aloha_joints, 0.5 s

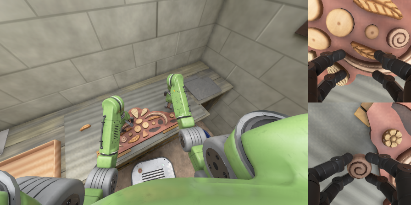R joints 3 -21 79 49 128 137 -20, 487 -220 79, 0 -1 -100, -83 56 -1, 18, tips 19 -17 145, 18 16 145, -18 16 145, -18 -17 146. L joints -15 -33 67 83 110 160 75, 391 111 84, 0 -1 -100, -65 76 -1, 42, tips 19 29 146, 18 -29 146, -18 -29 146, -18 29 146. Torso joints 721. Base. Camera 102 -15 735, 55 -12 -83, -21 -98 0
[-0.265, -0.576, 1.176, 1.449, 1.913, 2.798, 1.316, 0.34, 0.019, 0.029, 0.146, 0.018, -0.029, 0.146, -0.018, -0.029, 0.146, -0.018, 0.029, 0.146, 0.051, -0.359, 1.384, 0.854, 2.235, 2.388, -0.356, 0.14, 0.019, -0.017, 0.145, 0.018, 0.016, 0.145, -0.018, 0.016, 0.145, -0.018, -0.017, 0.146, 0.721, 0.000, 0.000, 0.000]

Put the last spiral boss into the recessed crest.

[0.143, -0.316, 1.042, 1.331, 1.886, 2.817, 1.445, 0.34, 0.019, 0.029, 0.146, 0.018, -0.029, 0.147, -0.018, -0.030, 0.146, -0.018, 0.030, 0.146, -0.073, -0.625, 1.508, 0.990, 2.243, 2.386, -0.575, 0.02, 0.018, -0.009, 0.142, 0.021, 0.003, 0.140, -0.015, 0.004, 0.140, -0.015, -0.005, 0.142, 0.721, 0.000, 0.000, 0.000]
